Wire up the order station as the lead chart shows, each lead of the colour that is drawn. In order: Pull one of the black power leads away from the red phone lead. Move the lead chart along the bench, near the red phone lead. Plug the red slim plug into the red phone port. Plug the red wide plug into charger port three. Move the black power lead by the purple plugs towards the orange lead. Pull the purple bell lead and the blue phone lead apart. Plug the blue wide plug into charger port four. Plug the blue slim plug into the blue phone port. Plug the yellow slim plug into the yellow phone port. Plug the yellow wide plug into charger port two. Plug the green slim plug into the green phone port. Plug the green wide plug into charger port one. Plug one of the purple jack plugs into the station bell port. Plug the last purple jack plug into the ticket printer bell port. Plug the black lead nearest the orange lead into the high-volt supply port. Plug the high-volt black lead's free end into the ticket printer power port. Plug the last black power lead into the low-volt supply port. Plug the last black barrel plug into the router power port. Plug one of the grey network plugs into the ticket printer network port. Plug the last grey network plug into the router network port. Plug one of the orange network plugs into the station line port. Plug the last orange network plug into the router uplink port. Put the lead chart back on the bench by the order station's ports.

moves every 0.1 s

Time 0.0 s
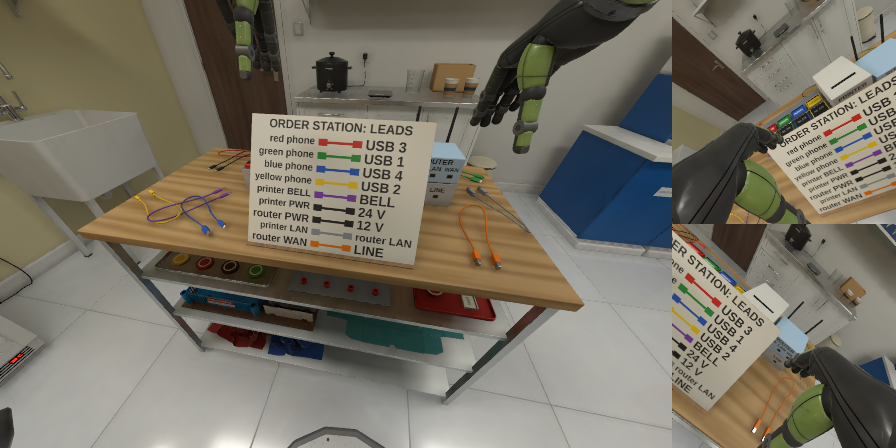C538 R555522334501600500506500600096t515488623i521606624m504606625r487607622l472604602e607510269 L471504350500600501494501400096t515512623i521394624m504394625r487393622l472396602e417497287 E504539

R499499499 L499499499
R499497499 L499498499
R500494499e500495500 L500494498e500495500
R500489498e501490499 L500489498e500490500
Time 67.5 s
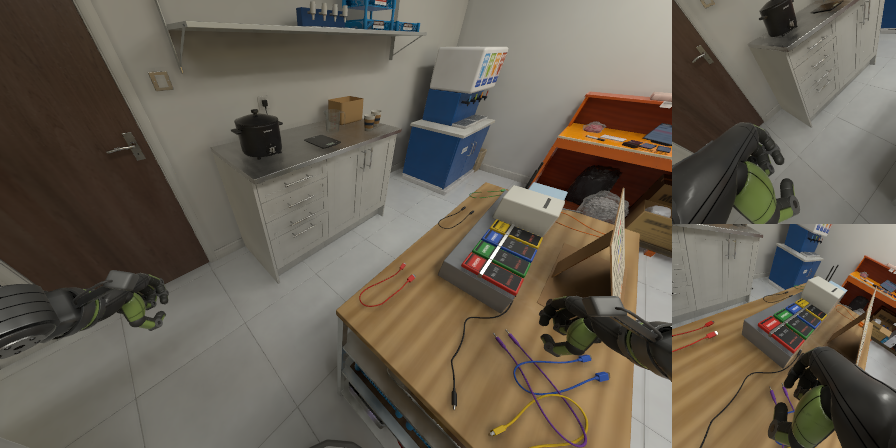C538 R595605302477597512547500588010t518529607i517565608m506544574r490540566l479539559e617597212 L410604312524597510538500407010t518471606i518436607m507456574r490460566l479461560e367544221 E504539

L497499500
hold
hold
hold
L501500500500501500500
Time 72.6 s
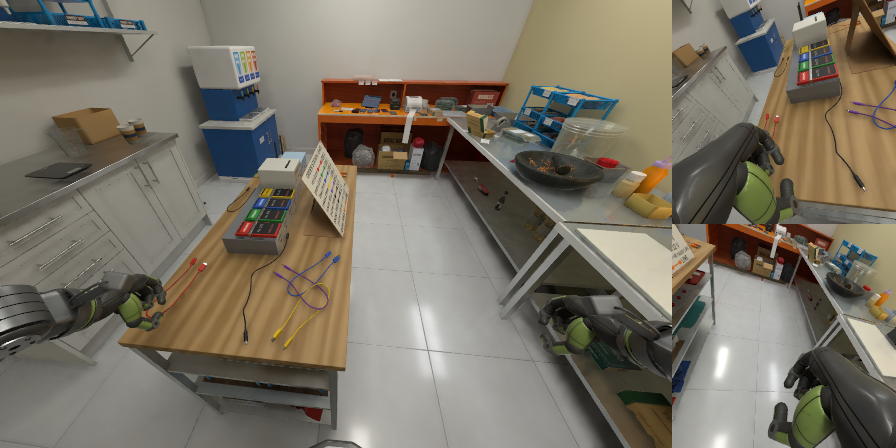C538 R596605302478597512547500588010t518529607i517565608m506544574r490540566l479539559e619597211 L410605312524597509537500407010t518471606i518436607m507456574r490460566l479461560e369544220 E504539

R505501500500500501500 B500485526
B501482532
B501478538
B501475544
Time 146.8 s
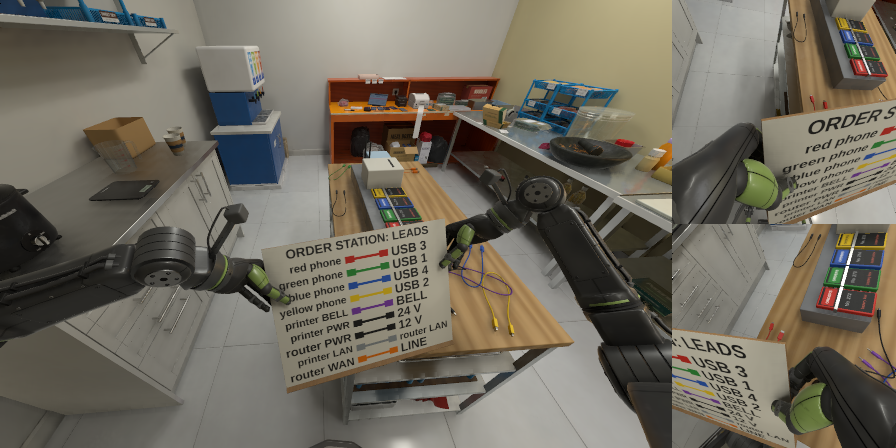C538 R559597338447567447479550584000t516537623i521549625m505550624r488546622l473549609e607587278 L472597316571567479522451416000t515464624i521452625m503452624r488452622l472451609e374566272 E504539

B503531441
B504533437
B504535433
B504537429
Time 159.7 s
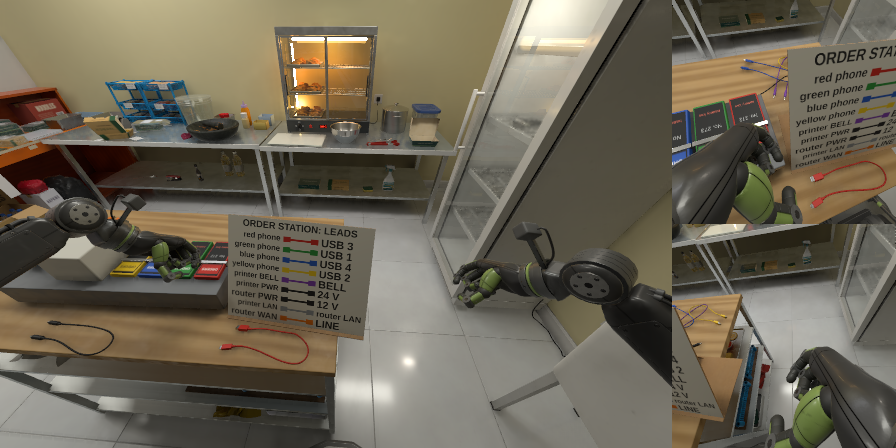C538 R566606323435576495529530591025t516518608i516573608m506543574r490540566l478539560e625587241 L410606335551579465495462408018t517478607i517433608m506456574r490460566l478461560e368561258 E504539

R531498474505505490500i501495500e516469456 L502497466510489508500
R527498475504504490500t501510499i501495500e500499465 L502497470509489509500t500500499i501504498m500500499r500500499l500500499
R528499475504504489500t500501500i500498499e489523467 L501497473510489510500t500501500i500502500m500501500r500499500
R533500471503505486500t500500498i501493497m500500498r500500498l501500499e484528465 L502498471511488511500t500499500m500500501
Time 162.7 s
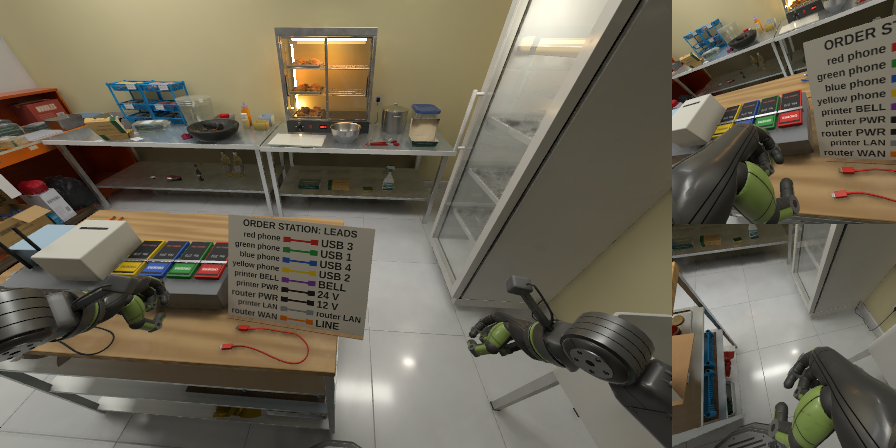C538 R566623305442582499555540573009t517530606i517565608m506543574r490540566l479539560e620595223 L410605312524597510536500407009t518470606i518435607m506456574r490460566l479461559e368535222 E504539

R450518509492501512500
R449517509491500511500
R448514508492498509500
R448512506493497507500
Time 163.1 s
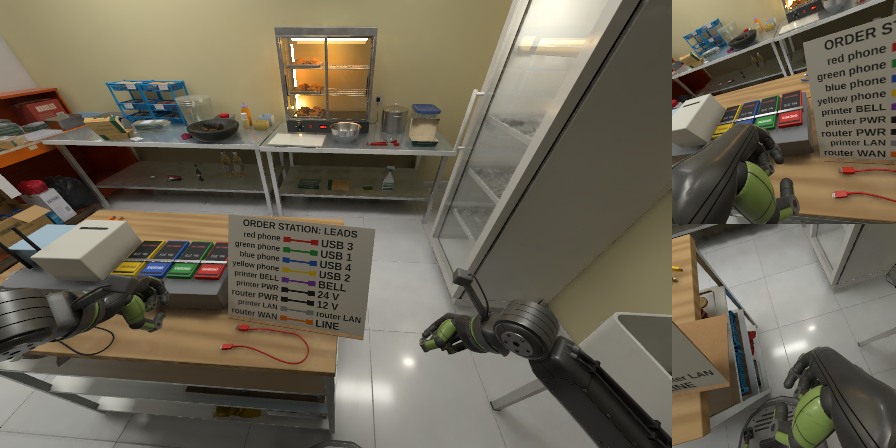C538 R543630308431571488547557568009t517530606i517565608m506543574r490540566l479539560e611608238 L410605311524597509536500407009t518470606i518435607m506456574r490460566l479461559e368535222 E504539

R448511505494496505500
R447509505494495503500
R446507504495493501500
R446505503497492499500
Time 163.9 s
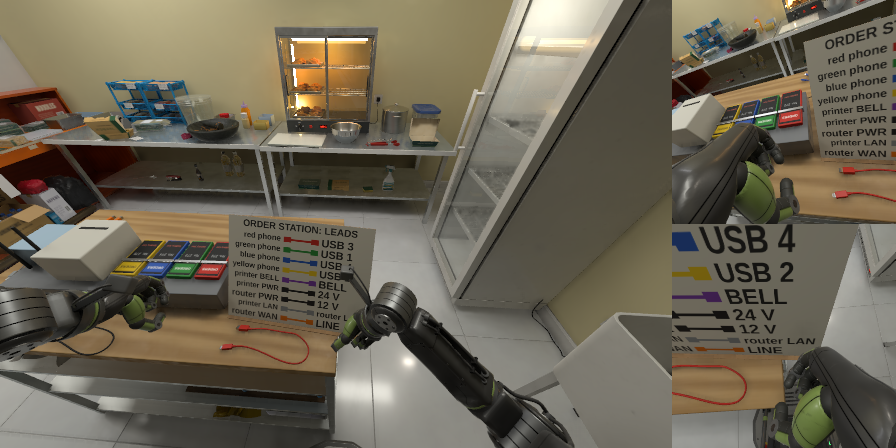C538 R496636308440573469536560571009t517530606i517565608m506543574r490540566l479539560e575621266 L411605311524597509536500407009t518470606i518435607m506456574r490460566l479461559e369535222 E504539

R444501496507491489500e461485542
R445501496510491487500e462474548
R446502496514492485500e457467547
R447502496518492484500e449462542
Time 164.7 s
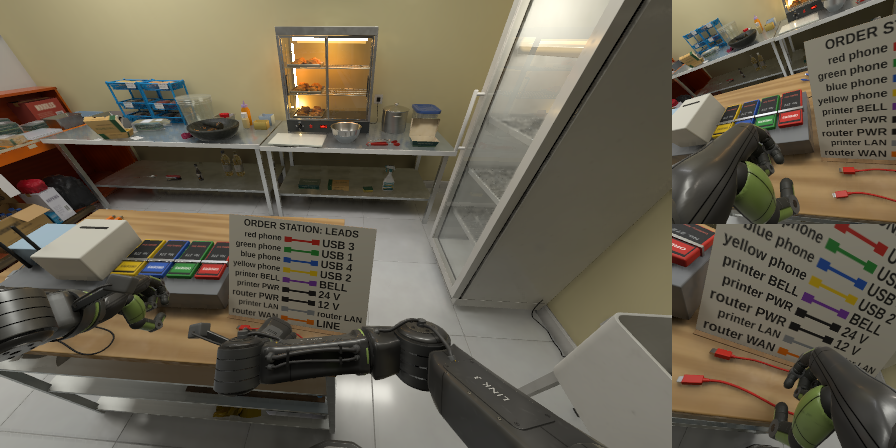C538 R457642308481598502533505594009t517530606i517565608m506543574r490540566l479539560e535601291 L411605311524597509536500407009t518470606i518435607m506456574r490460566l479461559e370535222 E504539

R489519499508498496500e482510485
R497517498502499499500
R502511499
hold
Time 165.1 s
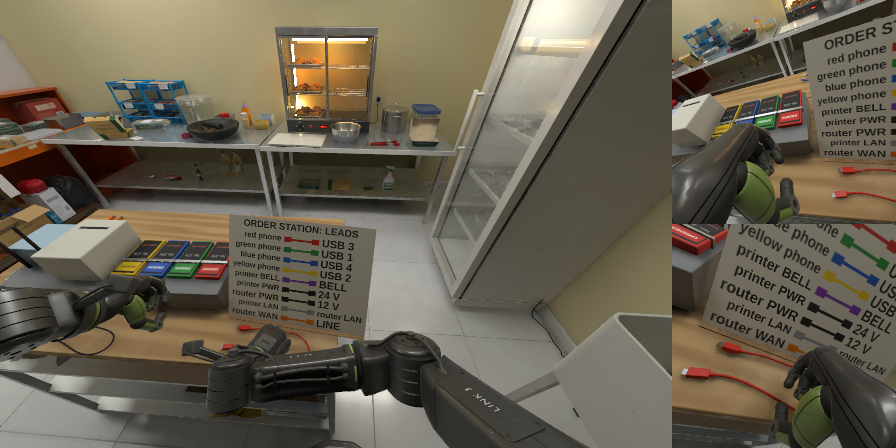C538 R455649308484599505532500595009t517530606i517565608m506543574r490540566l479539560e531604287 L411605311524597509536500407009t518470606i518435607m506456574r490460566l479461559e369535222 E504539

R501500499
hold
hold
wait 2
R502498498
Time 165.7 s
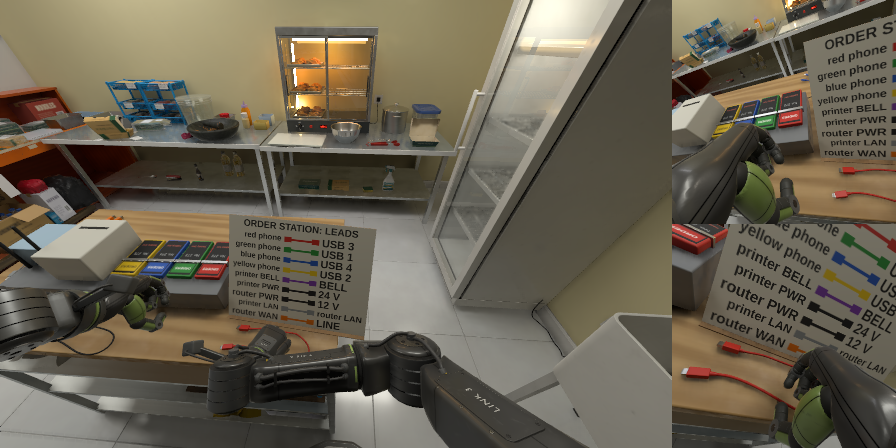C538 R455649308484599505532500595009t517530606i517565608m506543574r490540566l479539560e531605287 L411605311524597509536500407009t518470606i518435607m506456574r490460566l479461559e369535222 E504539

hold
hold
hold
R502507502e500507494
R503514505e502512490
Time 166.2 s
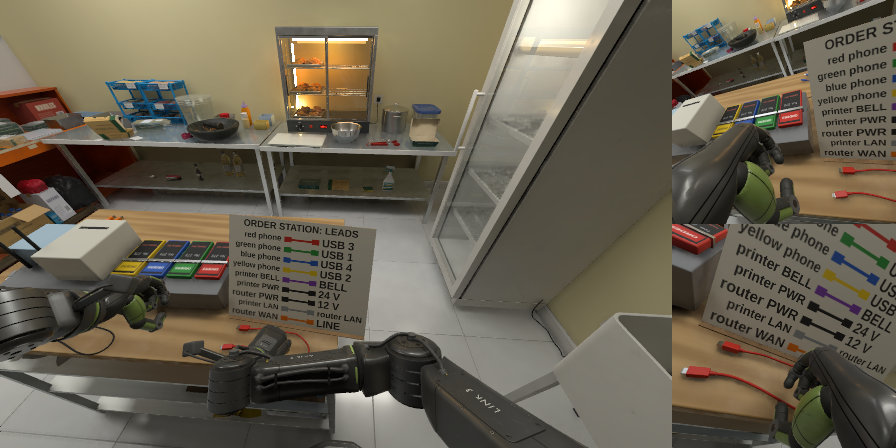C538 R456650308484599505532500595009t517530606i517565608m506543574r490540566l479539560e532606286 L411605311524597509536500407009t518470606i518435607m506456574r490460566l479461559e369535222 E504539

R503515504e502510491
R502512501
R501510500
R501508500e499506493
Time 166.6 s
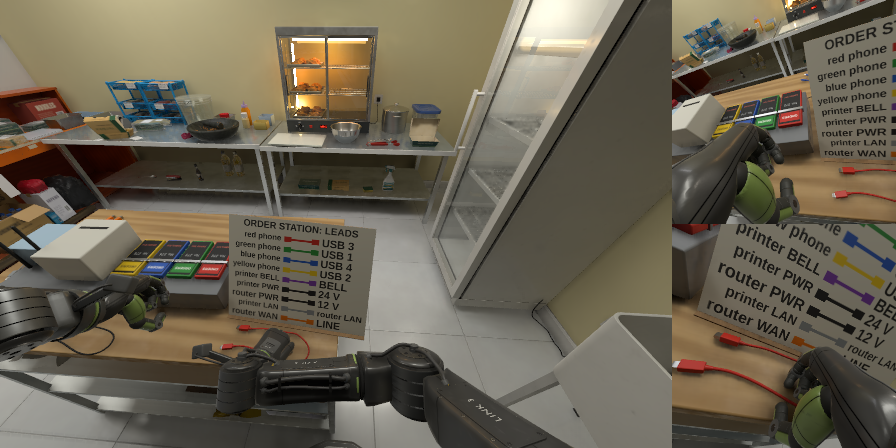C538 R456656309484599505532500595009t517530606i517565608m506543574r490540566l479539560e533609283 L411605311524597509536500407009t518470606i518435607m506456574r490460566l479461559e369535222 E504539

R501505500
hold
hold
R501503499
R501504498
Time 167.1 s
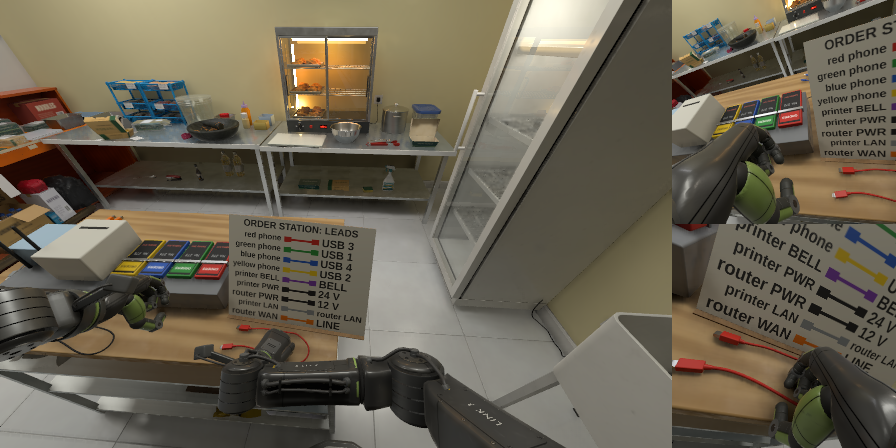C538 R456657310483598506532500595009t517530606i518564607m506543574r490540566l479539560e533610282 L411605311524597509536500407009t518470606i518435607m506456574r490460566l479461559e369535222 E504539

R501505498t500499501
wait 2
R501504499t500504501i500496501
hold
Ri500496501
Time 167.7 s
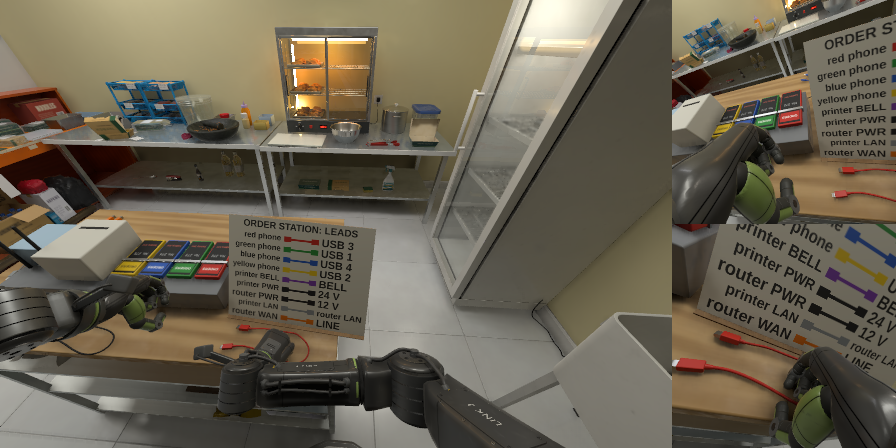C538 R456657310483598506532500595006t517532606i518562607m506543574r490540566l479539560e532610282 L411605312524597510536500407009t518470606i518435607m506456574r490460566l479461559e369535222 E504539

Rt500503500i500496500
Ri500496500
Rt500498501i500496501
Rt500496501i500496501
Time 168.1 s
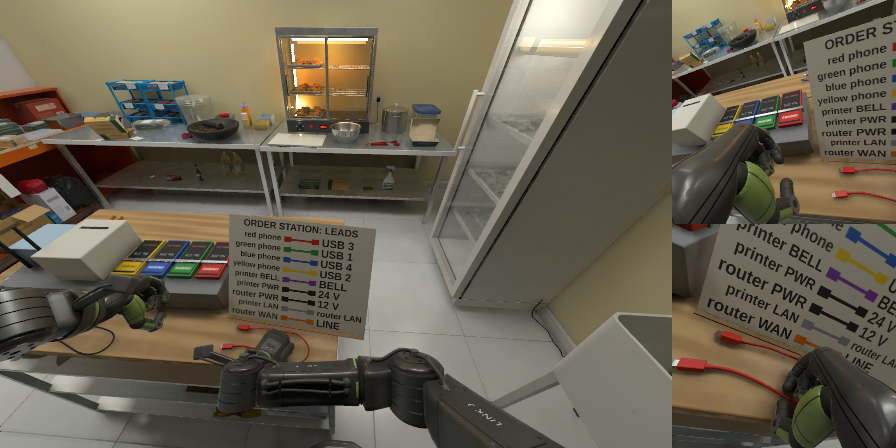C538 R456657310483598506532500595002t517534606i518558607m506543574r490540566l479539560e532610282 L411605311524597509536500407009t518470606i518435607m506456574r490460566l479461559e369535222 E504539

Ri500496501
Ri500496501
Ri500496501
Ri500496501
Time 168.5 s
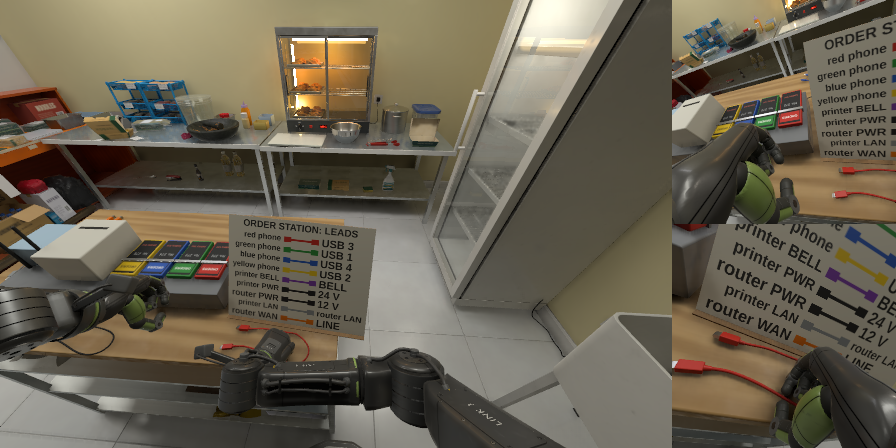C538 R456657310483598506532500595002t518532605i519554607m506543574r490540566l479539560e532610282 L411605311524597509536500407009t518470606i518435607m506456574r490460566l479461559e369535222 E504539

Rt500502500i500499500m500500499l500500499
Rt501506498i501496497m500500497r500500497l500500497
Rt501510497i502494496
Ri501494497m500500497r500500497l501500497
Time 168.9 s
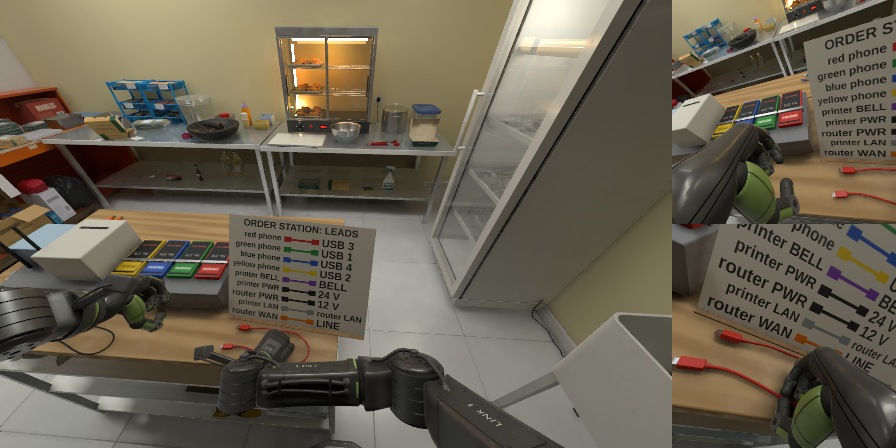C538 R456657309483598505532500595000t518536604i521550605m506543572r490540564l479539557e533610282 L411605311524597510536500407009t518470606i518435607m506456574r490460566l479461559e369535222 E504539

Rt500507498i500494498m500500497r500500497l501501497
Rt500507498m500500497
Rt500508497i501493497m500500497r500500497l500500498
Rm500500497r500500497l500500498
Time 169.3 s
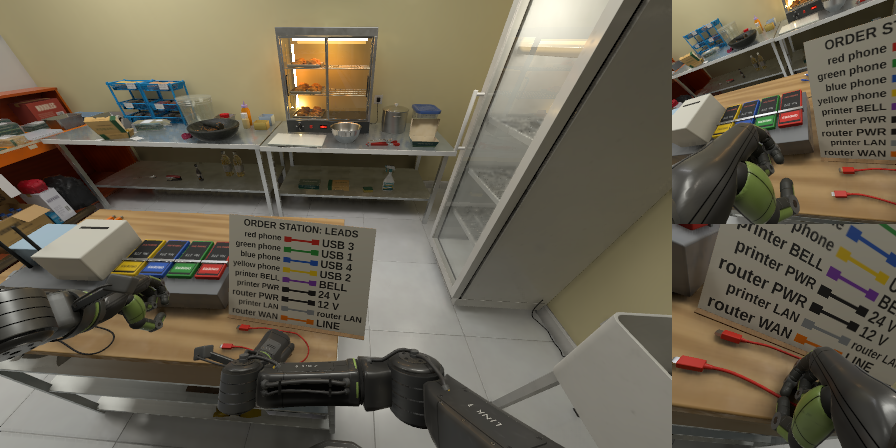C538 R456657309483598505532500595000t518536605i520550606m506543568r491540561l479540554e532610282 L411605311524597510536500407009t518470606i518435607m506456574r490460566l479461559e369535222 E504539

R502501500m500500497l500500498
R502498500m500500497r499501498l500501498
R502494500t500509496i500493496m500500497r499501498
R501491500i501492495m500501498l500501499
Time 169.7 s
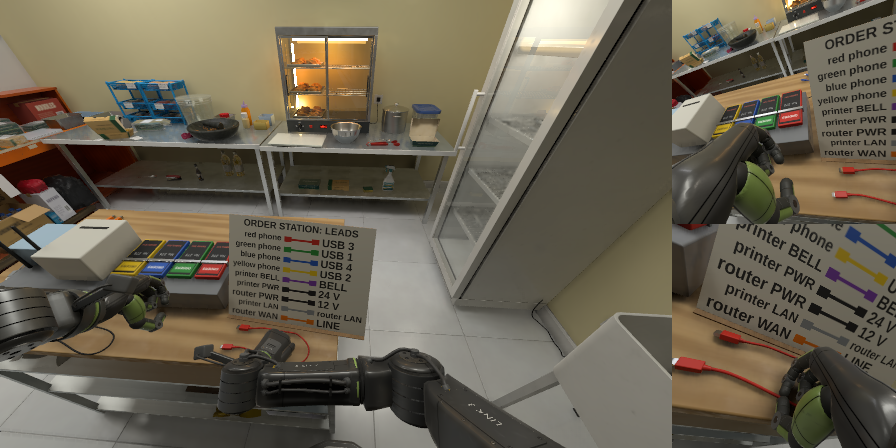C538 R456656309484599505532500595000t518536606i521550607m506543564r490541558l479541552e533610282 L411605311524597509536500407009t518470606i518435607m506456574r490460566l479461559e369535222 E504539

R501490499t500508497i500493496r500501499l500501499
R501489499t500505498i500495498m500501499
R501486499i500496498r500502499
R500480499t500505498
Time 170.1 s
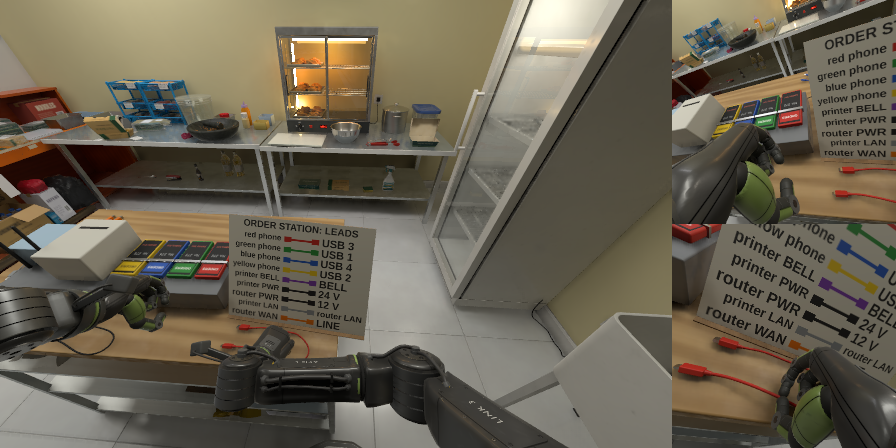C538 R456652309484599505532500595000t518536606i520550608m506545563r490542556l478542551e533609283 L411605311524597509536500407009t518470606i518435607m506456574r490460566l479461559e369535222 E504539

R500478499m500500501
R500480499i501495497
R501486499e497494505
hold
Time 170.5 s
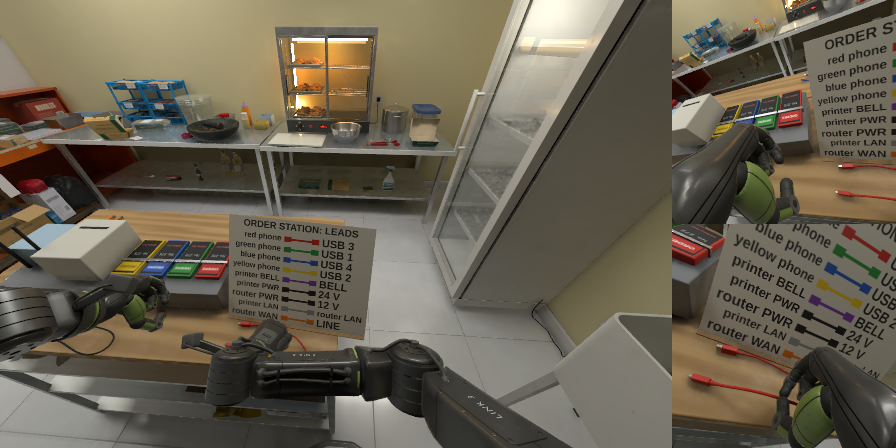C538 R456644309484599505532500595000t518536607i519550608m506545563r490543556l478542551e532607285 L411605311524597509536500407009t518470606i518435607m506456574r490460566l479461559e369535222 E504539

hold
hold
R501489500
R501478500
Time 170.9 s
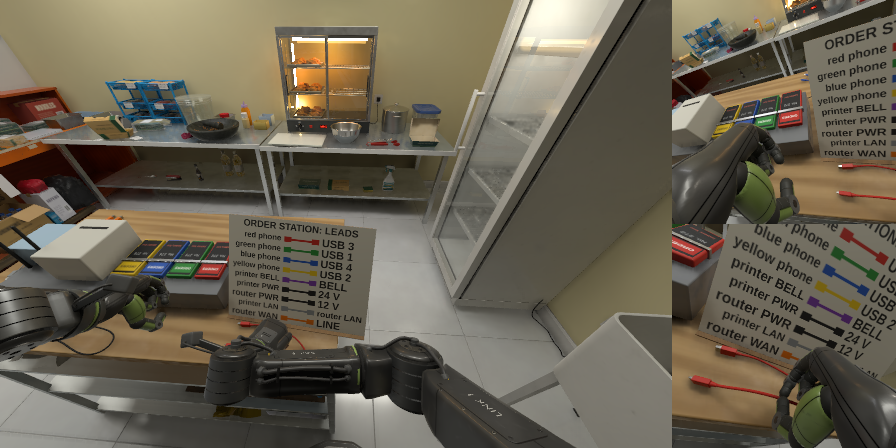C538 R456642309484599505532500595000t518536607i519550608m506545564r490543556l478542551e532606285 L411605311524597509536500407009t518470606i518435607m506456574r490460566l479461559e369535222 E504539

R501470499501499500500e496483514
R500467499502498500500e497473521
R499462500504496502500e499466525
R498458501506492503500e502464525
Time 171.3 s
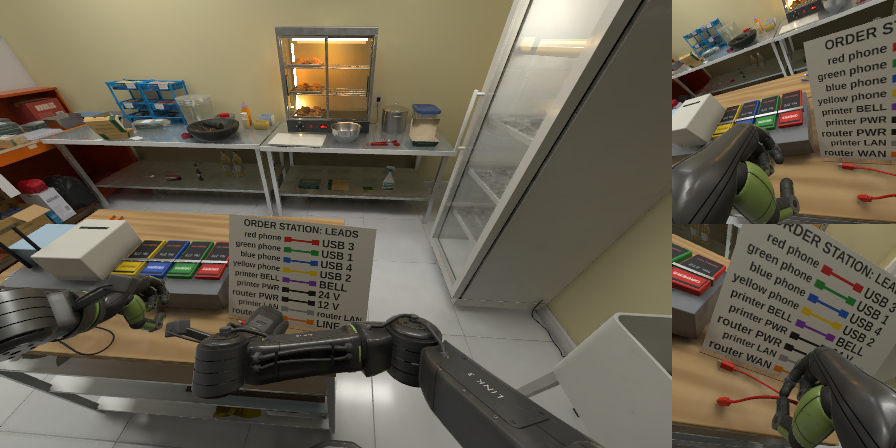C538 R456628309482598508529497596000t518536607i519550608m506545564r490543556l478542551e531596293 L411605311524597509536500407009t518470606i518435607m506456574r490460566l479461559e369535222 E504539

R497454502510487503500e505467522
R496450502514484504500e507470518
R496448503517483504500e509465518
R496448503518483503500e510456519
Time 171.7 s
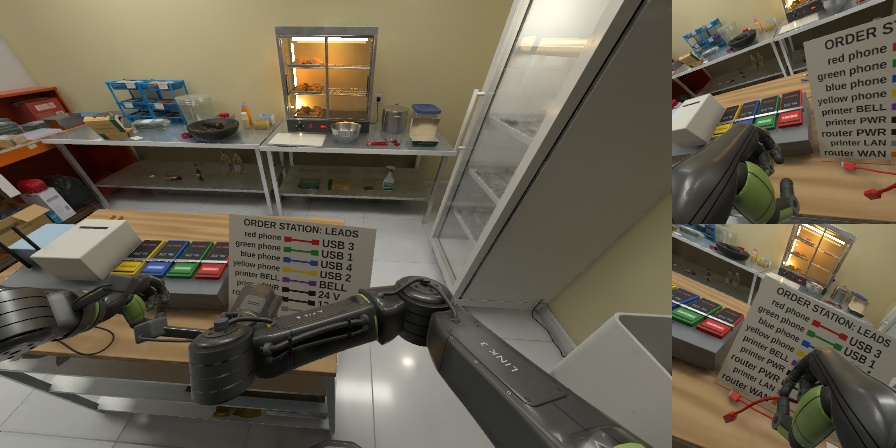C538 R453607311474594522508479597000t518536607i519550608m506545564r490543556l478542551e534581302 L411605311524597509536500407009t518470606i518435607m506456574r490460566l479461559e369535222 E504539

R495448503518483502500e510457516
R495449503519483502500e511465511
R495448503520483501500e513467509
R496449503521484501500e514468507
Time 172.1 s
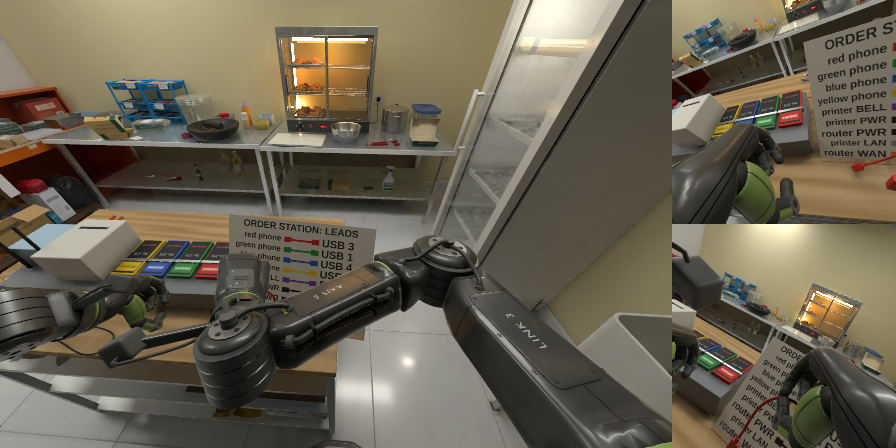C538 R450584314464584540485453587000t518536607i519550608m506545564r490543556l478542551e540565308 L411605311524597509536500407009t518470606i518435607m506456574r490460566l479461559e369535222 E504539

R497453502520486501500t500507497i501494496e513469505
R497459502518488500500t501508496i502493495m500500499e511472503
R498469501514491500500t500507497i501494496
R499479500509494500500t500505497i501495497
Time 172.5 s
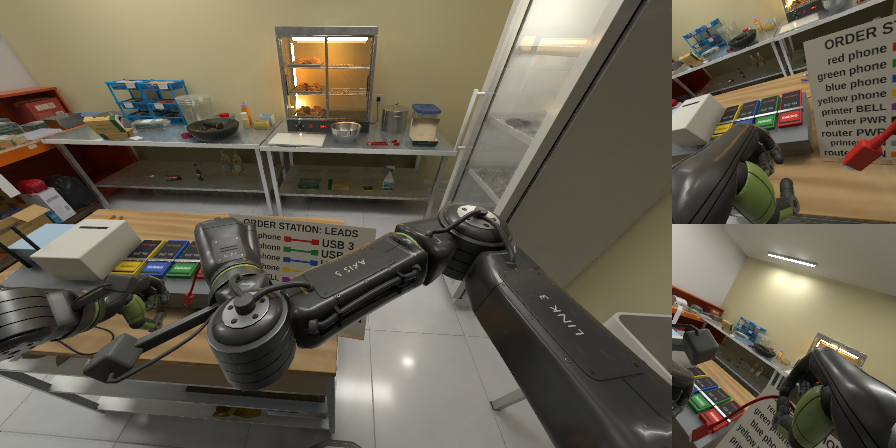C538 R448566316455572553470432567000t518537607i519550608m507545563r490543556l478542551e545553310 L411605311524597509536500407009t518470606i518435607m506456574r490460566l479461559e369535222 E504539

R500489500505497500500
Rm500500501
R501499499
hold
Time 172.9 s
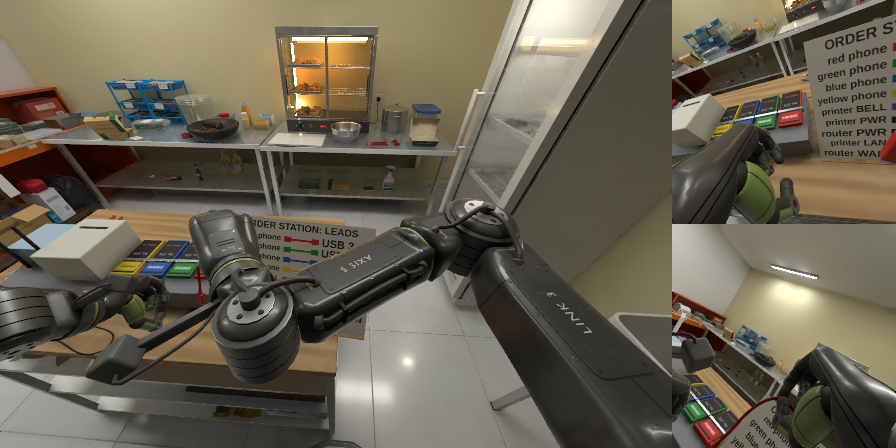C538 R448563316454570555468429563000t518537607i519550608m507545563r490543556l478542551e546551310 L411605311524597509536500407009t518470606i518435607m506456574r490460566l479461559e369535222 E504539

hold
hold
hold
hold
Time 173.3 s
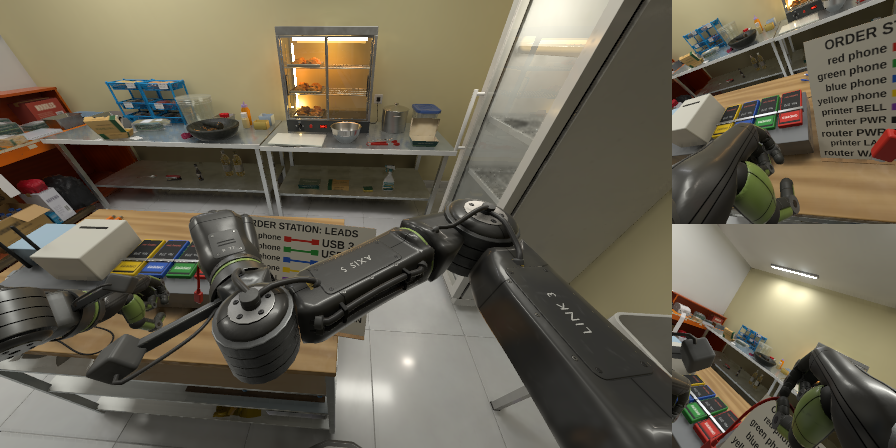C538 R448563316454570555468429563000t518537607i519550608m507545563r490543556l478542551e546551310 L411605311524597509536500407009t518470606i518435607m506456574r490460566l479461559e369535222 E504539

hold
hold
hold
hold
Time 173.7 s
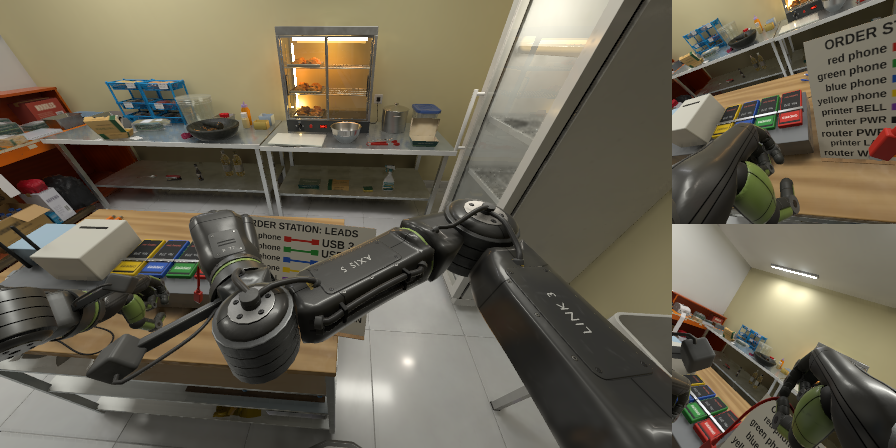C538 R448563316454570555468429563000t518537607i519550608m507545563r490543556l478542551e546551310 L411605311524597509536500407009t518470606i518435607m506456574r490460566l479461559e369535222 E504539

hold
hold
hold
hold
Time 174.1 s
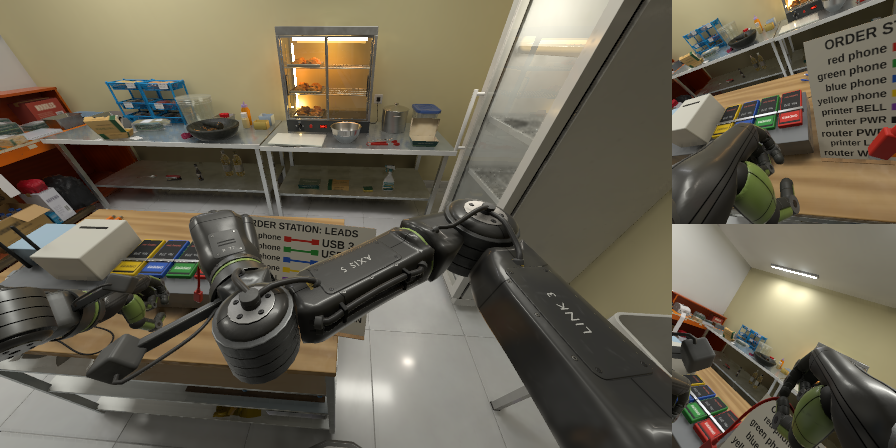C538 R448563316454570555468429563000t518537607i519550608m507545563r490543556l478542551e546551310 L411605311524597509536500407009t518470606i518435607m506456574r490460566l479461559e369535222 E504539

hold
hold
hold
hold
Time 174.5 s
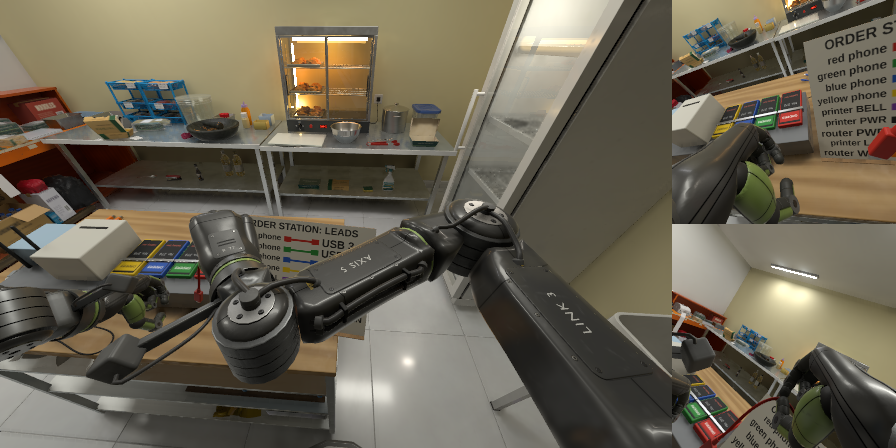C538 R448563316454570555468429563000t518537607i519550608m507545563r490543556l478542551e546551310 L411605311524597509536500407009t518470606i518435607m506456574r490460566l479461559e369535222 E504539

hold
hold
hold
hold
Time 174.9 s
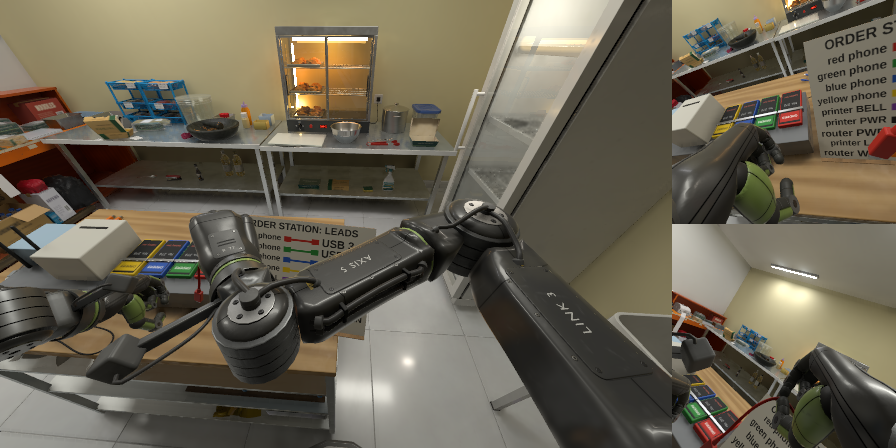C538 R448563316454570555468429563000t518537607i519550608m507545563r490543556l478542551e546551310 L411605311524597509536500407009t518470606i518435607m506456574r490460566l479461559e369535222 E504539

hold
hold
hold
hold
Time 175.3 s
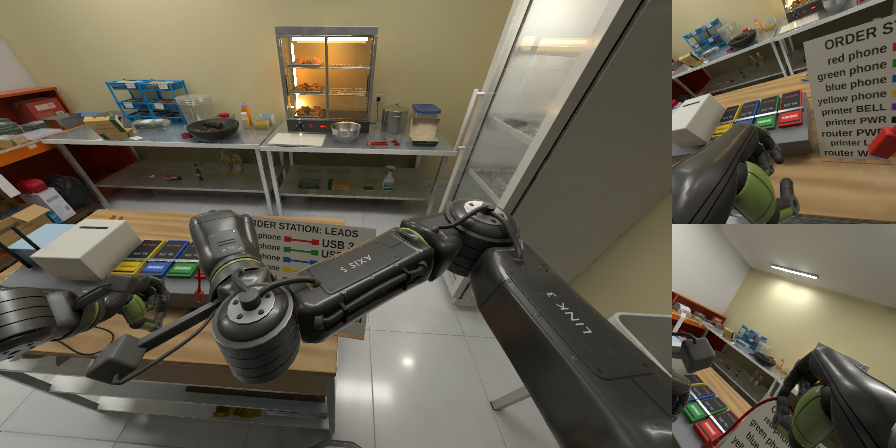C538 R448563316454570555468429563000t518537607i519550608m507545563r490543556l478542551e546551310 L411605311524597509536500407009t518470606i518435607m506456574r490460566l479461559e369535222 E504539

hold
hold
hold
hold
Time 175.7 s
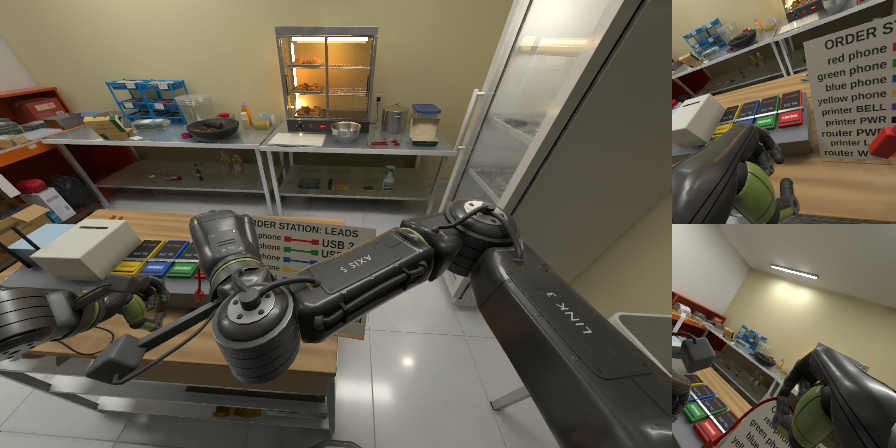C538 R448563316454570555468429563000t518537607i519550608m507545563r490543556l478542551e546551310 L411605311524597509536500407009t518470606i518435607m506456574r490460566l479461559e369535222 E504539

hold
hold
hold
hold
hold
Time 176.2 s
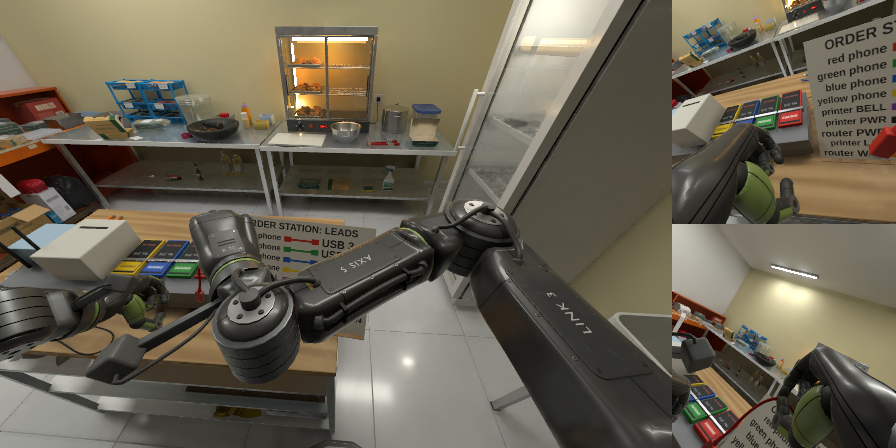C538 R448563316454570555468429563000t518537607i519550608m507545563r490543556l478542551e546551310 L411605311524597509536500407009t518470606i518435607m506456574r490460566l479461559e369535222 E504539

B500502500
B500507500
B500515500
B500523500
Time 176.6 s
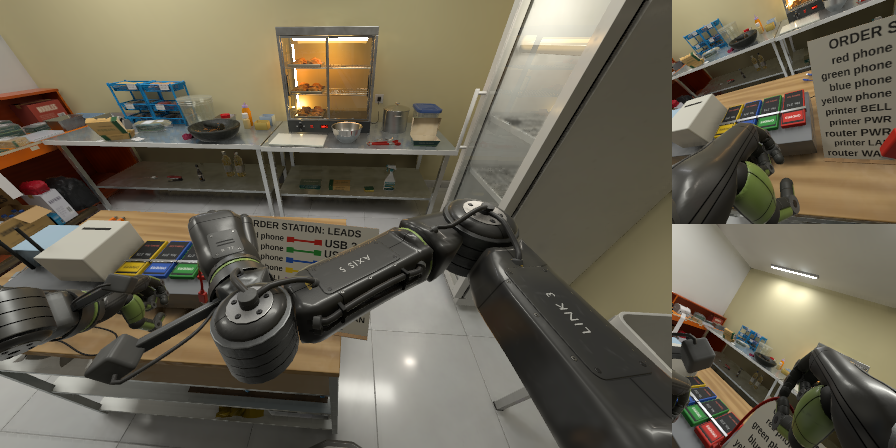C538 R447563316454570555469429563000t518537607i519550608m507545563r490543556l478542551e545551310 L410605311524597509536500407009t518470606i518435607m506456574r490460566l479461559e369535222 E504539

B500530500
B500536500
B500541500
B500546500
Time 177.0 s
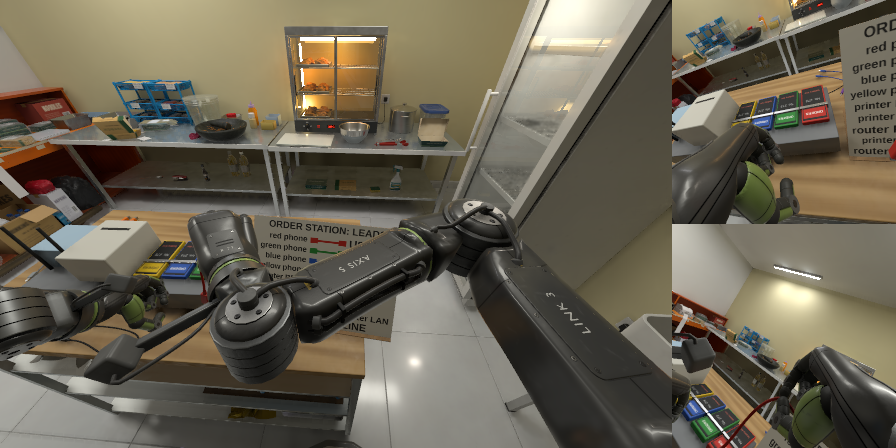C538 R447564316454570555468429563000t518537607i519550608m507545563r490543556l478542551e548551310 L411605311524597509536500407009t518470606i518435607m506456574r490460566l479461559e371535222 E504539

B500550500
B501553500
B501555500
B500556500
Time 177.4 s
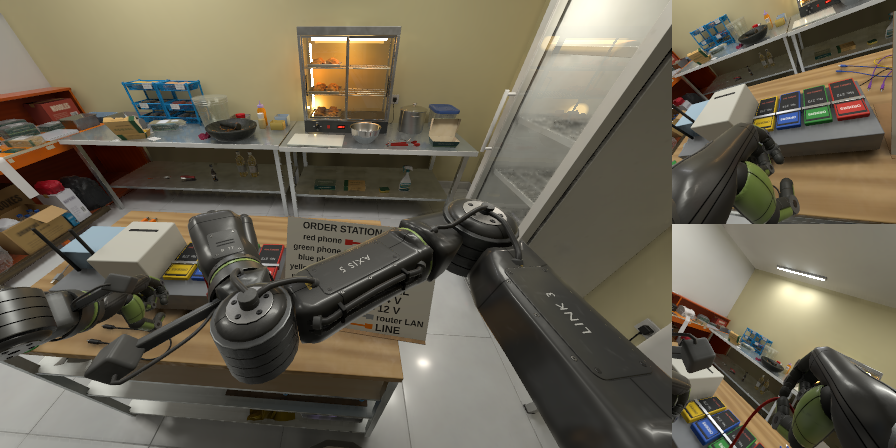C538 R448564316454570555468429563000t518536607i519550608m507545563r490543556l478542551e549551309 L411605311524597509536500407009t518470606i518435607m506456574r490460566l479461559e372535221 E504539

B500555500
B500554500
B500552501
B500549501
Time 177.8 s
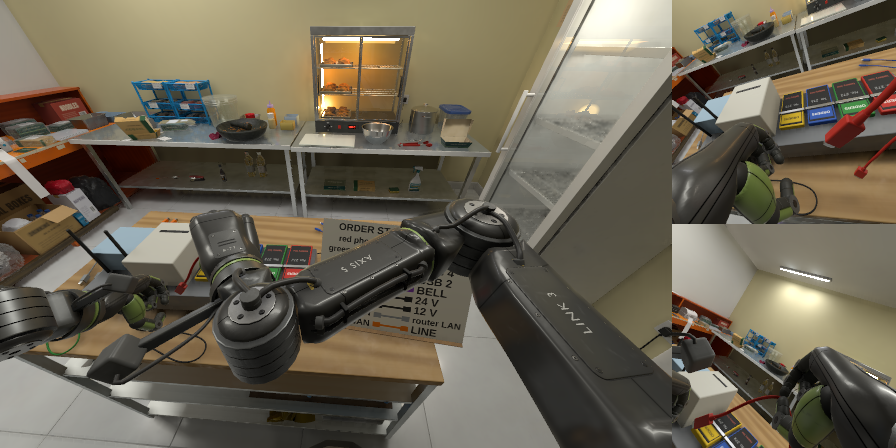C538 R448563316454570555468429563000t518537607i519550608m507545563r490543556l478542551e549551310 L411605311524597509536500407009t518470606i518435607m506456574r490460566l479461559e372535222 E504539

B500545500
B500540500
B500534500
B500527500
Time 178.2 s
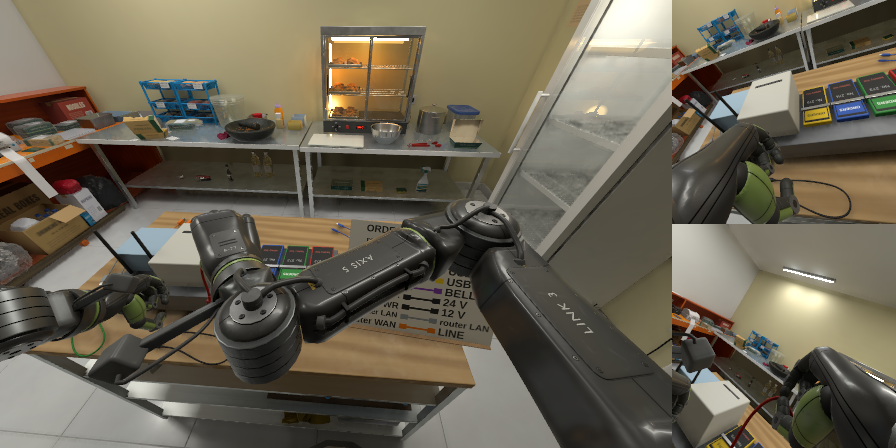C538 R449564316454570555468429563000t518536607i519550608m507545563r490543556l478542551e549551310 L412605311524597509536500407009t518470606i518435607m506456574r490460566l479461559e372535222 E504539

B500520500
B501513500
hold
hold
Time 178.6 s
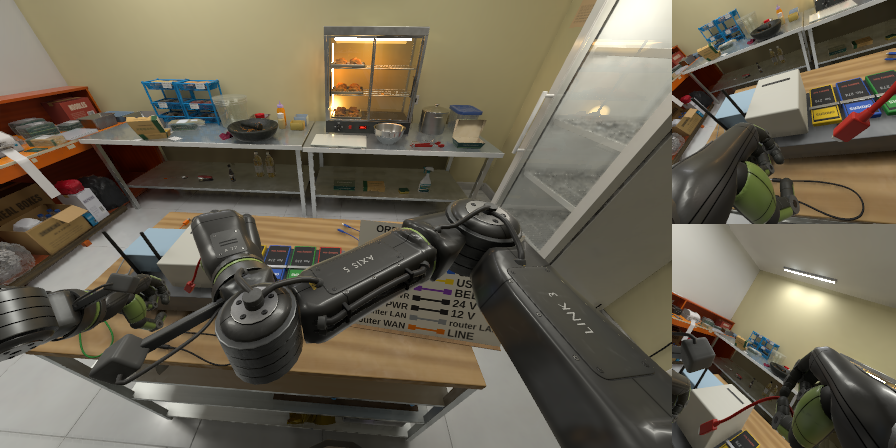C538 R449564316454570555468429563000t518537607i519550608m507545563r490543556l478542551e548551310 L412605311524597509536500407009t518470606i518435607m506456574r490460566l479461559e370535222 E504539

hold
hold
hold
hold
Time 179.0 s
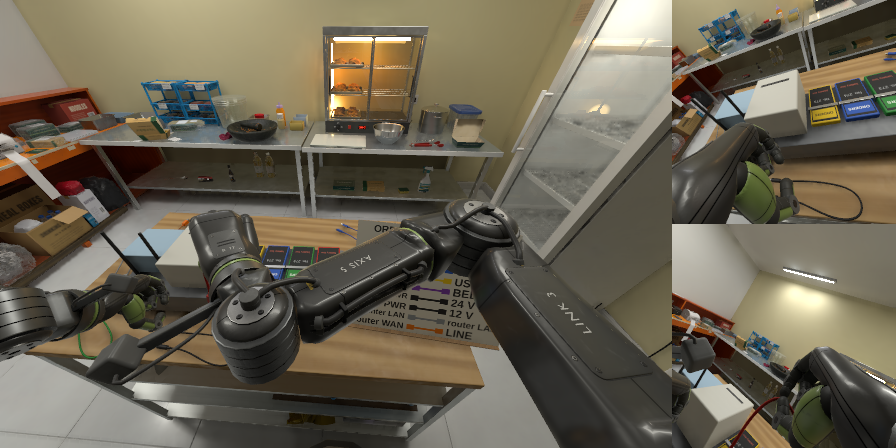C538 R448563316454570555468429563000t518536607i519550608m507545563r490543556l478542551e546551310 L411605311524597509536500407009t518470606i518435607m506456574r490460566l479461559e369535222 E504539

hold
hold
hold
hold
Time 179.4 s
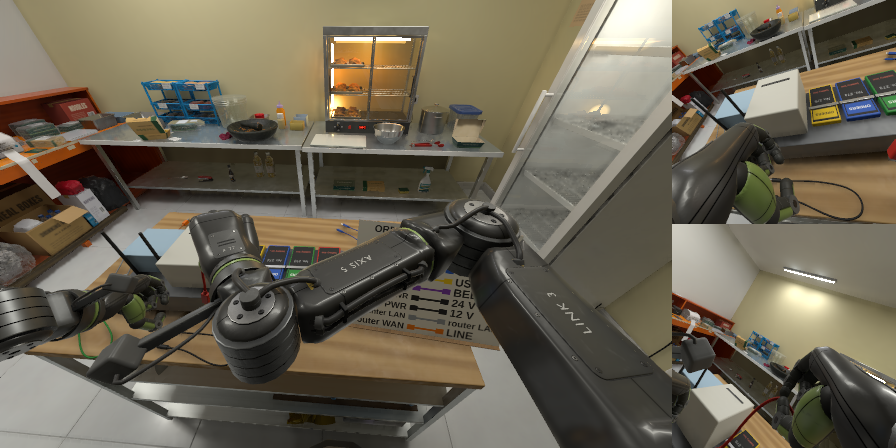C538 R448563316454570555468429563000t518536607i519550608m507545563r490543556l478542551e546551310 L411605311524597509536500407009t518470606i518435607m506456574r490460566l479461559e369535222 E504539

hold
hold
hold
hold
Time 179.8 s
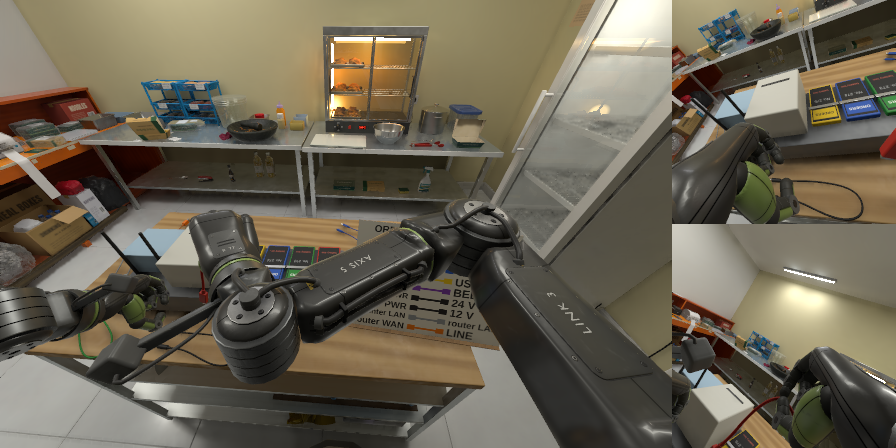C538 R448563316454570555468429563000t518536607i519550608m507545563r490543556l478542551e546551310 L411605311524597509536500407009t518470606i518435607m506456574r490460566l479461559e369535222 E504539

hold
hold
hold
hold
